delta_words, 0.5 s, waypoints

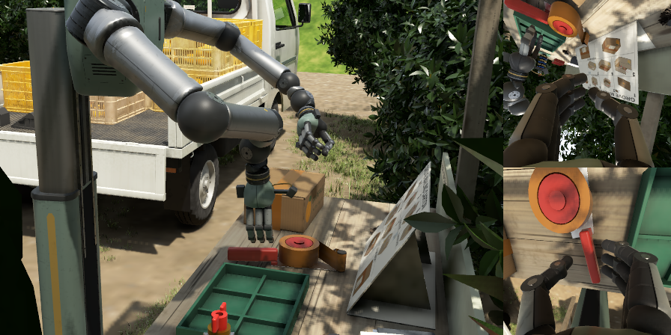R 46 584 1416, 12 98 13, -15 15 -98, 44, tips 0 -32 145, 23 30 146, 0 30 146, -23 30 146. L 214 431 1667, 19 47 -86, 94 17 29, 3, tips 0 11 145, 23 -9 147, 0 -10 147, -23 -9 147. Base. Camera 683, 1 28 96, 100 -3 0

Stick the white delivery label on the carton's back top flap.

R right 7 up 2 near 32 tipaway 15 cw 32 tipleft 7 open 1t500499500m500500500r500500500 L up 1 near 1 tipaway 0 open 1t500501500i500500500m500500500r500499500 B500500500
